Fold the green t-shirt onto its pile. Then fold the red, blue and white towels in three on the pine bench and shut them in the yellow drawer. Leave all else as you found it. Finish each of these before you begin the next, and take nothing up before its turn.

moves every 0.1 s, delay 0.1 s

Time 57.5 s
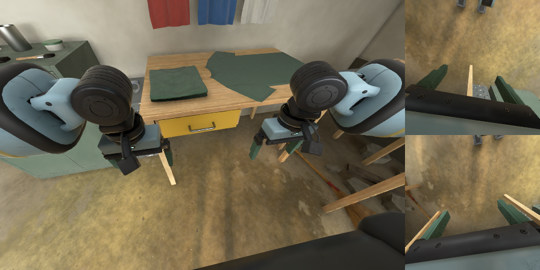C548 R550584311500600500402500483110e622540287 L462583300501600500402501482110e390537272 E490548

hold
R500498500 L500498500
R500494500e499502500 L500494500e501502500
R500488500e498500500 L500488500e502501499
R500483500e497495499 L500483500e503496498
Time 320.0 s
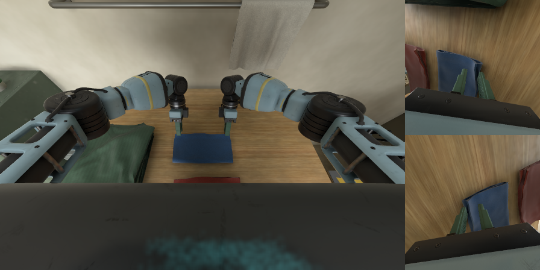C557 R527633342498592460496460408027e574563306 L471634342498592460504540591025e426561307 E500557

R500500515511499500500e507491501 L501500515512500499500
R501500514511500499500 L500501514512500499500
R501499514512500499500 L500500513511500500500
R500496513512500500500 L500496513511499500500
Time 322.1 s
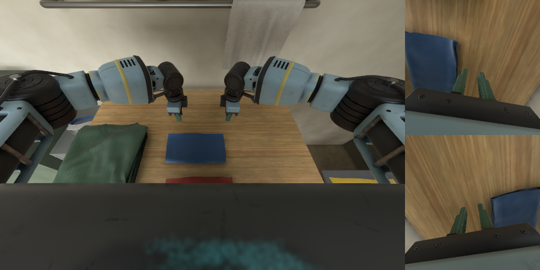C557 R528620357500600507497507400027e586552306 L472622356500600507504493600025e412550306 E500557

B499465500
B499466500
B499468500
B499472501
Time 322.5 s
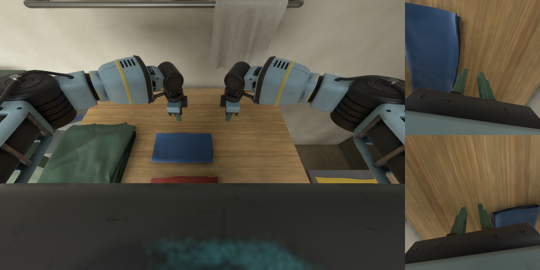C557 R528621356500600507497507400027e586552306 L472622356500600507504493600025e412550306 E500557

B499477500
B499482500
B500488500
hold
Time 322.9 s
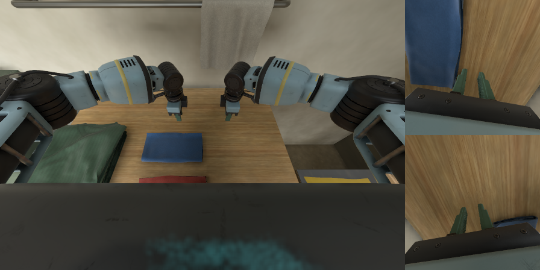C557 R528621356500600507497507400027e586552306 L472622356500600507504493600025e412550306 E500557

hold
hold
hold
hold
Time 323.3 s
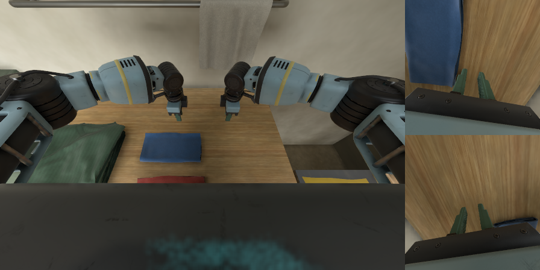C557 R528621356500600507497507400027e587552306 L472622356500600507504493600025e412550306 E500557

hold
hold
hold
R502500502501499500540 L499500502501501500540
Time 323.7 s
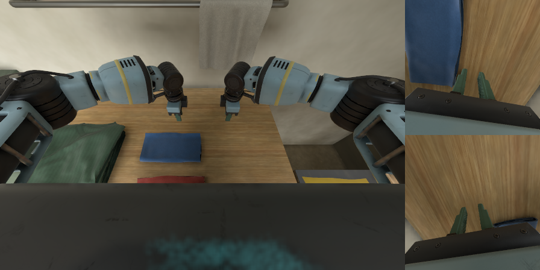C557 R528621356500600507497507400027e586552306 L472622356500600507504493600025e412550306 E500557

R505501504503498499540 L498501504503502501540
R509502507505497498540 L497502508505503502536
R512503511507495497527 L496502512507504503500
R517503515510493496500 L494501515510506503500
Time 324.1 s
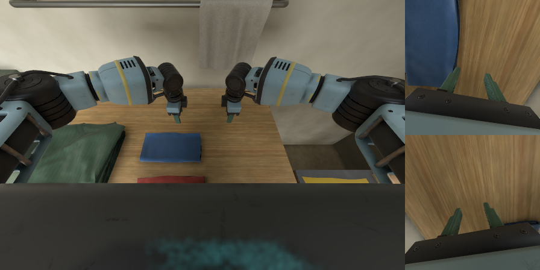C557 R530621358501599511499511401058e588551305 L471623358499599511507489599063e412550306 E500557

R520502517512492495500 L493501518513508504500
R521500518514491495500 L493500519514509505500
R521499518515490495500 L494498520515509505500
R521497518515490495500 L494496521515509505500
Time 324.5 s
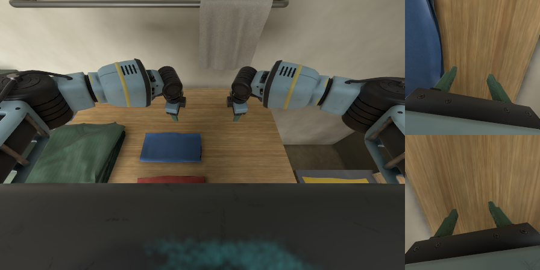C557 R538622365506596528512527405071e593551303 L469623365495596528519473594070e411549306 E500557

R520496518515490494500 L496494520515509505500
R518494518515490494500 L497493519516509505500
R517493517515490494500e514496493 L498492518516510505500e496495499
R516491517516490494500e514496493 L499491518515510505500
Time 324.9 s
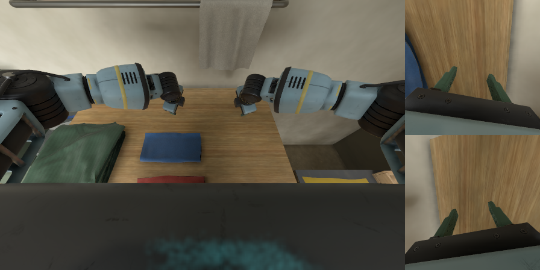C557 R546620373508586550529546416071e600550300 L467621374494586550534455582070e409549305 E500557

R515490517516490495500 L501489518515509505500
R513490516515490495500 L503489517515509505500
R512489516515490495500 L504487517516510505500
R510488515515490494500 L505488516516510505500
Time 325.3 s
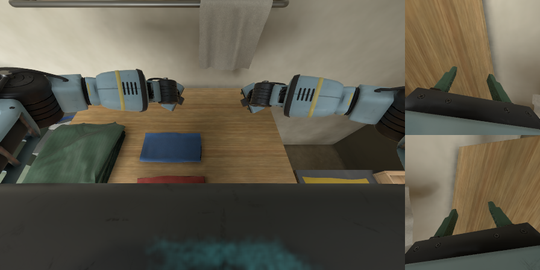C557 R553616380506572569544560434071e605549297 L467616382496572569549441565070e408547305 E500557

R509488515515490494500 L505488516515509505500
R508487515515490495500 L506486516515509505500
R508488514515490495500 L508486515516510505500
R507487514516490494500 L509487514516510505500
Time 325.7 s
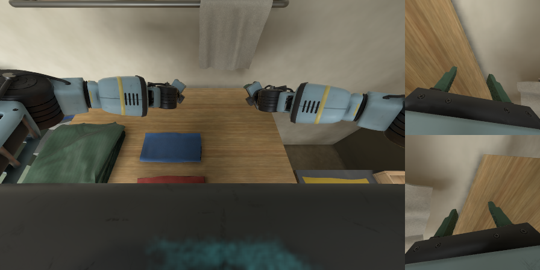C557 R557610387499554584558568456071e610551294 L469610389502555584561433542070e408549305 E500557

R505487513516490494500 L510487513515509505500e504504501
R504487512515490495500 L511486513515509505500e505504501
R504487511515490495500 L512486512516510505500e504507500
R503487511516490495500 L512488511516510505500
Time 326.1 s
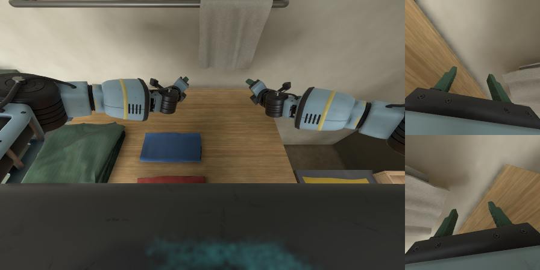C557 R560605393490534593569570481071e613555290 L474604394512535593571431517070e409551305 E500557

R502488510516490494500 L513488510515509505500
R501488509515490494500e502514494 L514488508515509505500
R501488507515490495500e501515494 L515488507516510505500
R500489505515490495500e500517494 L515490505515510505500
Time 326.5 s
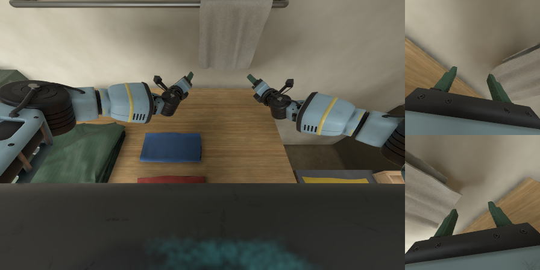C557 R561599397478514597576565508071e615562287 L479599399523515596577436492070e411555305 E500557

R501490503515490494500e498516495 L514489504515509504500
R500491502515490494500e497512497 L514490502515509504500
R500492500515491494500e496506501 L515491500515510505500
R499494498515491495500 L515493498515509505500
